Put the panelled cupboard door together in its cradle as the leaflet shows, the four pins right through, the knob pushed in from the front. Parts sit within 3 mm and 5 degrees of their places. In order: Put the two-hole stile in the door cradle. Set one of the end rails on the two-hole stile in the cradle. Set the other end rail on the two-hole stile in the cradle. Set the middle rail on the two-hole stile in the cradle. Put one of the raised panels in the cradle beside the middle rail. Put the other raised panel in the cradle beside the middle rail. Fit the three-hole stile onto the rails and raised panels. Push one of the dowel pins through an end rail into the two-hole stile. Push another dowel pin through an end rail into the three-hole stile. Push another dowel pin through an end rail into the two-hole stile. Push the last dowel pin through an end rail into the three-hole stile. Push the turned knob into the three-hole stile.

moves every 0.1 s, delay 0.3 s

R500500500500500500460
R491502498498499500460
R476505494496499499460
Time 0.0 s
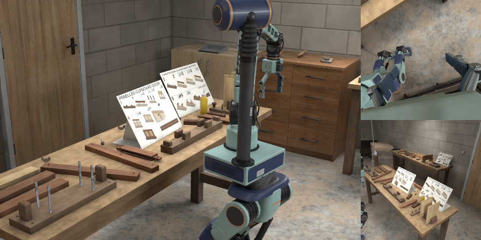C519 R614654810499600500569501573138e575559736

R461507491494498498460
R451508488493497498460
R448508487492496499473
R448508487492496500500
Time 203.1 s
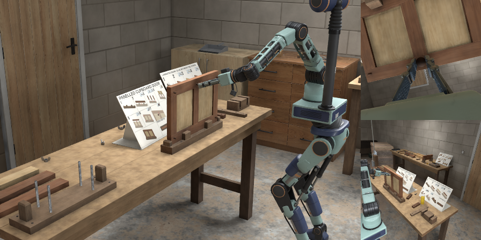C519 R534649840422536551445501416028e649580850

R491500506
R498500502
R504500498
R505500497
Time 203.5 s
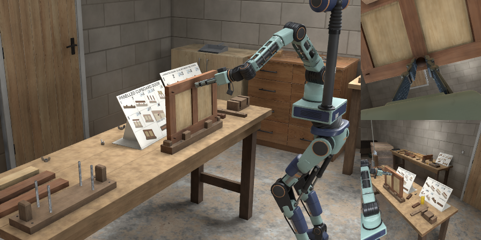C519 R529649843422536551445501416028e647581851

R505500497
R503500498
R503500498
hold
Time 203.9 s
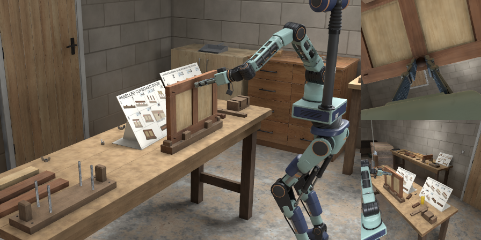C519 R531649842422536551445501416028e648581851

hold
hold
R500499500500500500522
hold
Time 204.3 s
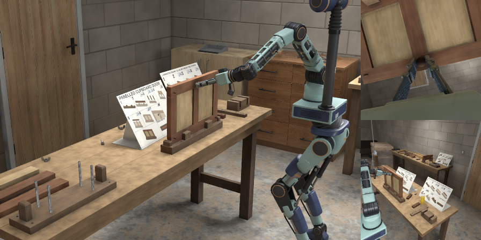C519 R532649841422536551445501416028e648581850

hold
hold
hold
hold
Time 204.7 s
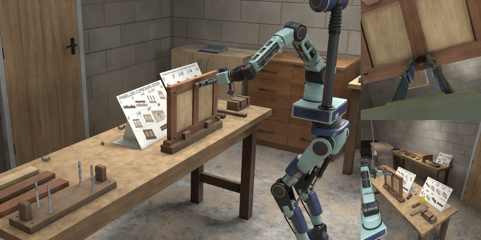C519 R532649841422536551445501416049e648581850

R502501499
R511500493
R520499485500500500520
R527497481
R529495480
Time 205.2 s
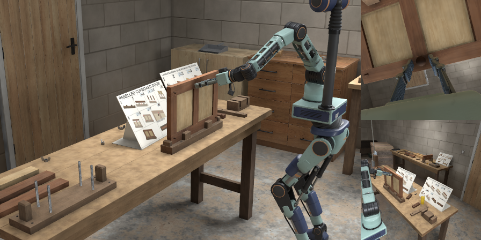C519 R534649840422536551445501416050e649580850

R533492478
R535492476500501499500e519494493
R530492479
R522494484
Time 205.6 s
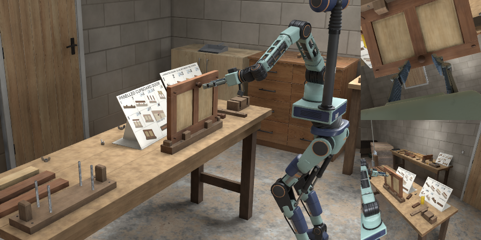C519 R547647831422536551445501416070e656577849

R511497493
hold
R500500500
hold
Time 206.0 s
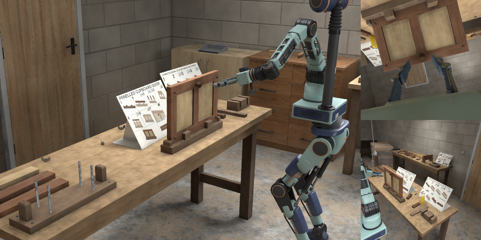C519 R557644824423536552445501417070e661576847

hold
hold
hold
hold
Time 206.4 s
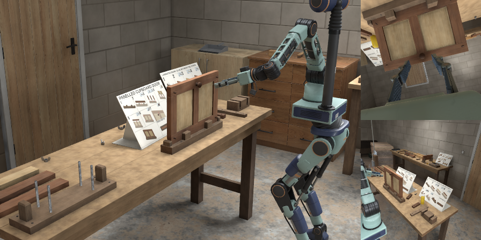C519 R557644824423537552445501417070e661576847

hold
hold
hold
hold
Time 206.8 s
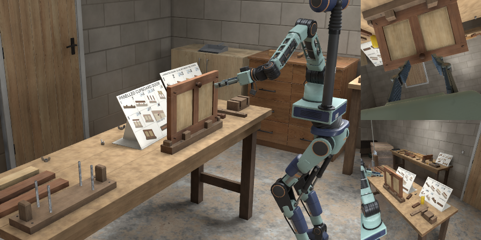C519 R557644824423537552445501417070e661576847

done
